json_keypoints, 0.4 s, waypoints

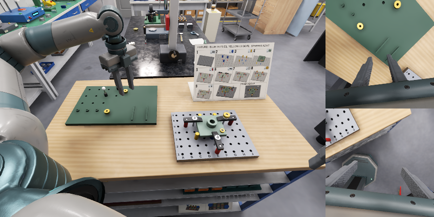R 453 -260 224, 0 0 -100, 0 -100 0, 128. L 477 433 184, 1 -1 -100, 99 -16 1, 42. Base. Head 31 45. Camera 125 43 573, 61 36 -71, 51 -86 0
{"right": {"points": [453.5, -260.3, 343.6, 453.3, -186.2, 223.7, 453.2, -334.2, 223.6]}, "left": {"points": [476.6, 433.8, 304.4, 508.3, 428.2, 184.7, 446.6, 438.3, 184.2]}, "base": [0.0, 0.0, 0.000], "head": [0.540, 0.784]}

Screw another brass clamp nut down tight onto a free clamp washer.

{"right": {"points": [453.3, -260.8, 343.6, 453.1, -186.8, 223.6, 453.1, -334.8, 223.5]}, "left": {"points": [436.7, 529.6, 270.7, 467.2, 536.5, 150.8, 406.1, 523.3, 150.7]}, "base": [0.3, -0.2, -0.001], "head": [0.536, 0.784]}
